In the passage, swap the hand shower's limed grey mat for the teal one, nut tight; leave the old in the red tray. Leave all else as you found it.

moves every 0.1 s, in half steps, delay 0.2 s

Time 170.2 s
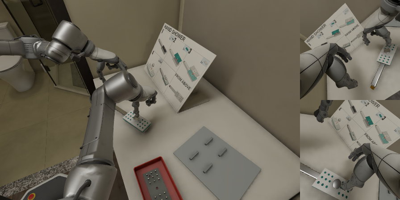C545 R487619364495600504562500578082t511502634i526600636m507600635r489544571e465570252 L454599390501600500406500467069t512492634i525407635m507407635r489457571e356577423

L498498499e519592422
Le524622391
Le522582408
R499496497 Le517538448
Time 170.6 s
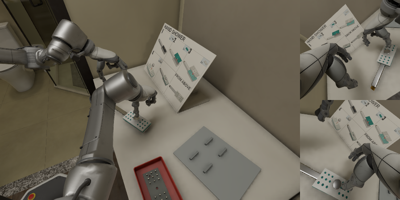C545 R487620364495600504562500578082t511502634i526600636m507600635r489544571e465569252 L454599390501600499406500467069t512492634i525407635m507407635r489457571e358592410

L498500499502498501500
L497500501
hold
hold
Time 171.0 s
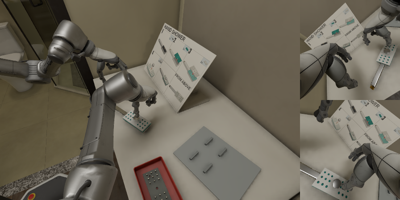C545 R487619363495600504562500578082t511502634i526600636m507600635r489544571e465569252 L454599390500600499406500466069t512492634i525407635m507407635r489457571e360597404

hold
Re482538509
R497498501e463576515
Re452588523
Re446586531
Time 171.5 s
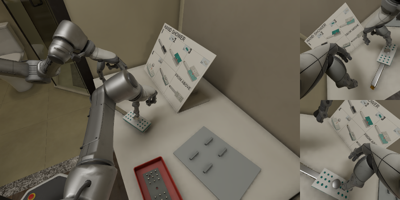C545 R487619364494600504562500578082t511502634i526600636m507600635r489544571e462576253 L454599390500600500406500466069t512492634i525407635m507407635r489457571e360597404

Re443580538
Re437574544
Re434568551
Re430560559
